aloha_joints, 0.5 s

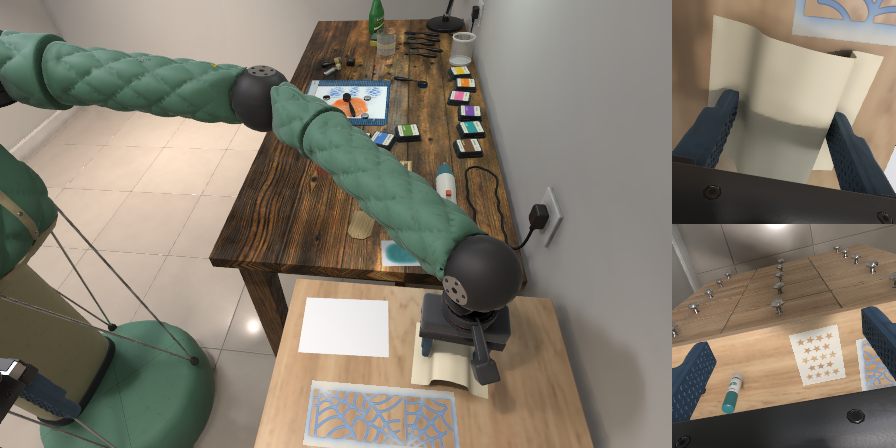R joints 69 64 -46 126 97 -115 60, 591 -352 1117, 0 0 -100, 0 100 0, 110. L joints 82 7 -85 56 81 -88 134, 973 -88 879, 0 0 -100, -100 9 0, 66. Torso joints 633. Camera 867 -366 1456, -14 67 -73, 99 14 -6
[1.435, 0.117, -1.485, 0.976, 1.416, -1.544, 2.338, 0.60, 1.204, 1.120, -0.801, 2.199, 1.695, -2.014, 1.044, 1.00, 0.633]

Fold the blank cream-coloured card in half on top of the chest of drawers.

[1.444, 0.121, -1.474, 0.985, 1.420, -1.557, 2.342, 0.39, 1.204, 1.121, -0.800, 2.201, 1.695, -2.013, 1.045, 1.00, 0.633]
